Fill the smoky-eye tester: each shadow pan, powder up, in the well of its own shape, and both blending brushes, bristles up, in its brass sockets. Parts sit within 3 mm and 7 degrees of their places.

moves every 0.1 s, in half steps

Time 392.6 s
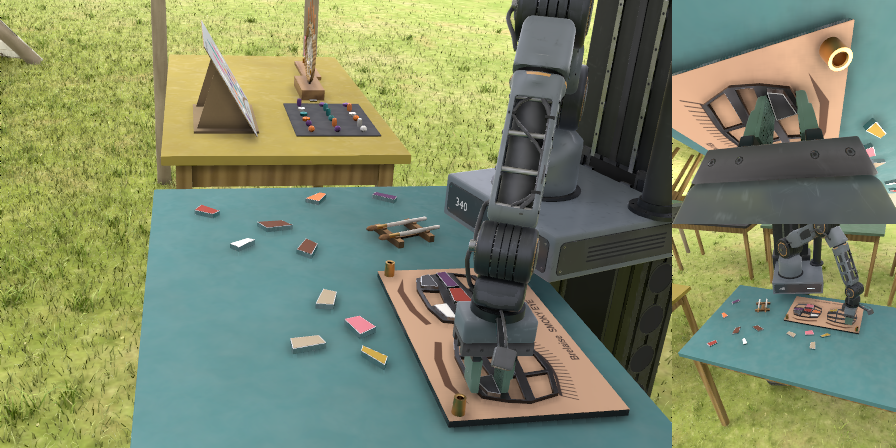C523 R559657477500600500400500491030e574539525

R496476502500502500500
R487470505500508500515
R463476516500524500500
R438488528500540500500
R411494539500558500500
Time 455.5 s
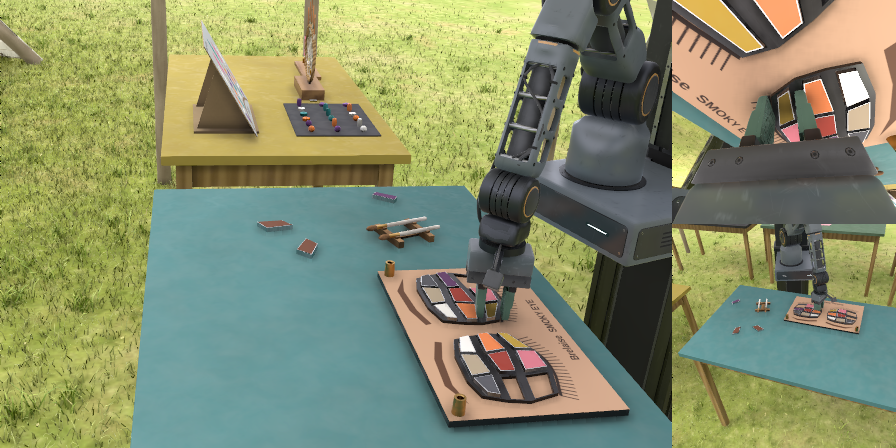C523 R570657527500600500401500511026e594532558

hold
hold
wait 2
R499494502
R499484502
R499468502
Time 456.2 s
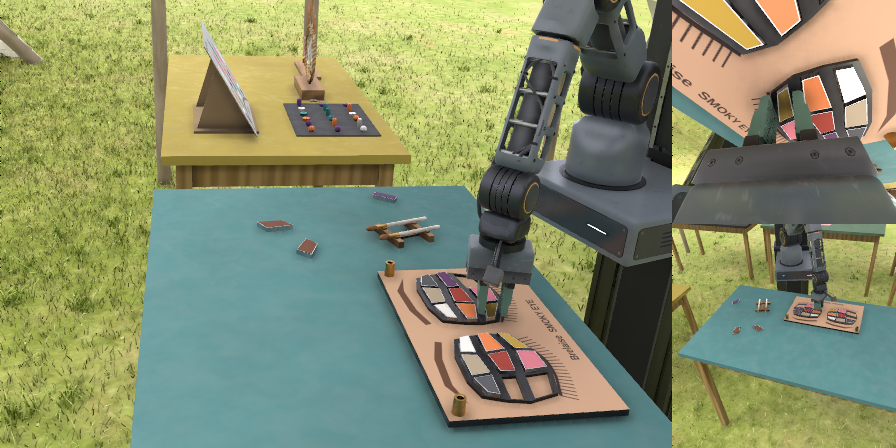C523 R569655527500600500401500511023e594531559

R497456505500502500525
R482458517500506500500
R463472533500514500500
R440488554501522498500
R423496568501528498500
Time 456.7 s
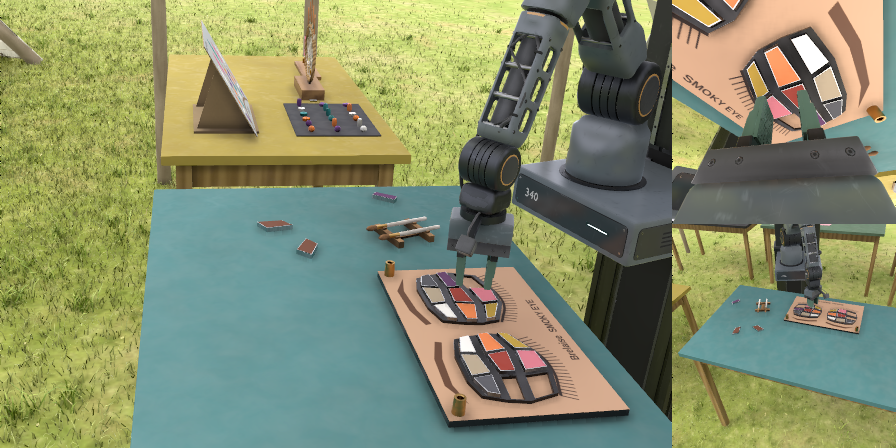C523 R560647535501600500403501522037e593526566

R411500578500532500500
R408500583502534501500
R408500583502534501500
R406500582502534501500
R406502582500534500500
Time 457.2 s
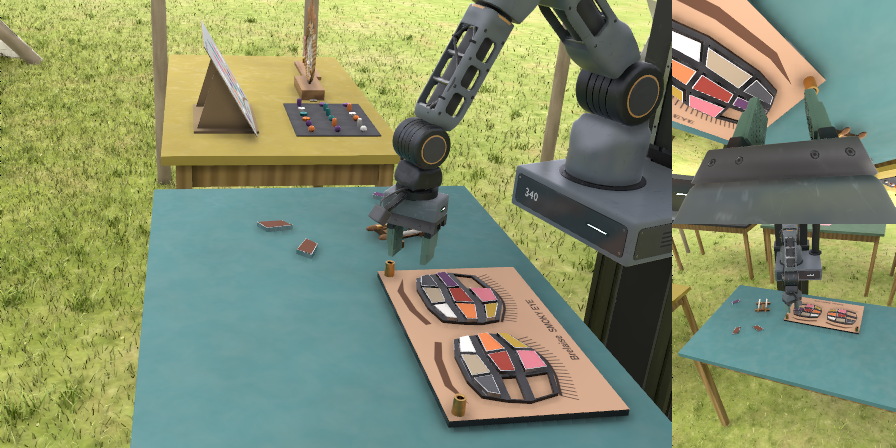C523 R536647556501600500414501551048e581528578

R407502584500534500500
R408500583502534501500
R406500582502534501500
R406500582502534501500
R408500583501534503500
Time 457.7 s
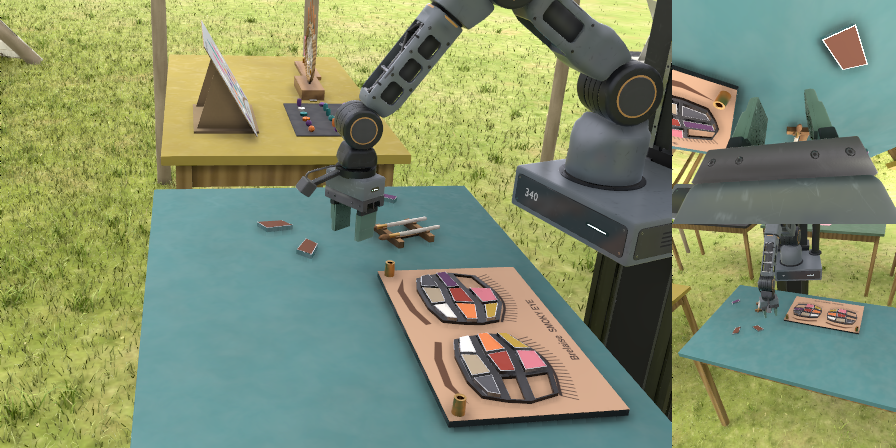C523 R512648578501600500433501574048e570535590

R408500583501534503500
R406500582500534500500
R405502583500534500500
R409502581502534501500
R414508577502532501500
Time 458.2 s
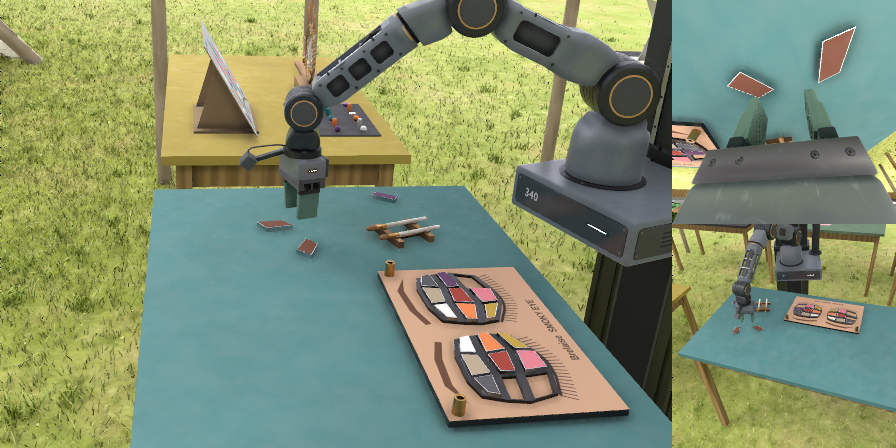C523 R489648599501600500459500591048e560549601

R423516568502528501500
R442532550499522502500
R463542530499514502500
R483538515
R493524503502502501500
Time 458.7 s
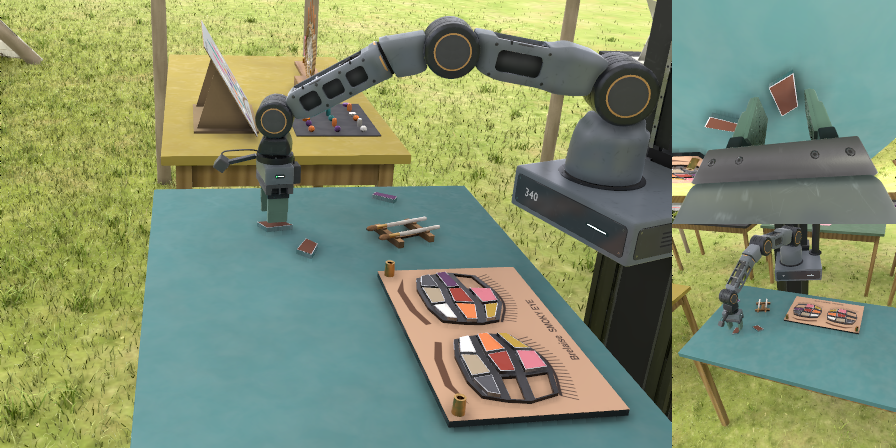C523 R478656609501600499472501596048e554569607

R498510499
hold
hold
hold
R500506500
R500512500
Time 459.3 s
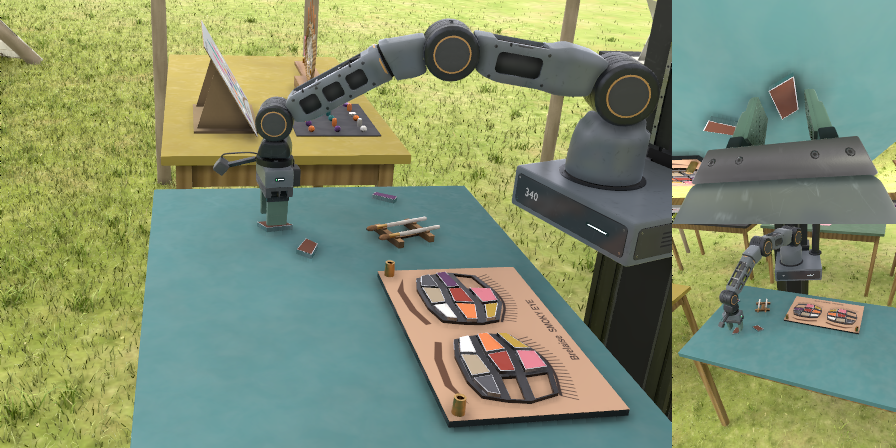C523 R477657609501600500472500596048e553570607

R502518501
R502518501500498500460
R500514500500498500460
R500506500500500500460
R500502500500500500460
